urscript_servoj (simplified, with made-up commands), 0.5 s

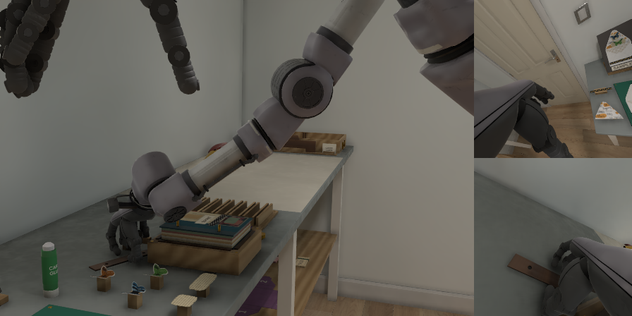R joints 26 8 28 -40 -43 91, 522 -447 1, 0 -1 -100, 41 -91 1, 22, tips 15 21 108, 23 72 110, 5 44 75, -11 40 66, -27 38 59. L joints 26 16 116 -164 104 -172, 527 210 394, 0 -1 -100, -100 0 0, 96, tips 15 12 123, 26 -105 124, 5 -106 125, -16 -106 122, -40 -102 103. Torso joints 714. Base. Camera 515 620 407, -20 -96 -18, -98 20 1
right: servoj([0.4476, 0.1402, 0.4895, -0.6909, -0.7514, 1.5806])
right: rq_move(197)
right: set_thumb([0.015, 0.021, 0.108])
right: set_index([0.023, 0.072, 0.110])
right: set_middle([0.005, 0.044, 0.075])
right: set_ring([-0.011, 0.040, 0.066])
right: set_little([-0.027, 0.038, 0.059])
left: servoj([0.4539, 0.2767, 2.0249, -2.8605, 1.8144, -3.0104])
left: rq_move(0)
left: set_thumb([0.015, 0.012, 0.123])
left: set_index([0.026, -0.105, 0.124])
left: set_middle([0.005, -0.106, 0.125])
left: set_ring([-0.016, -0.106, 0.122])
left: set_little([-0.040, -0.102, 0.103])
set_torso([0.714])
set_base([0.000, 0.000, 0.0000])

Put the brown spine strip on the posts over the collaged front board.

right: servoj([0.4584, 0.1401, 0.4588, -0.7043, -0.7359, 1.5976])
right: rq_move(196)
right: set_thumb([0.016, 0.021, 0.108])
right: set_middle([0.005, 0.044, 0.074])
set_base([0.000, 0.000, -0.0001])
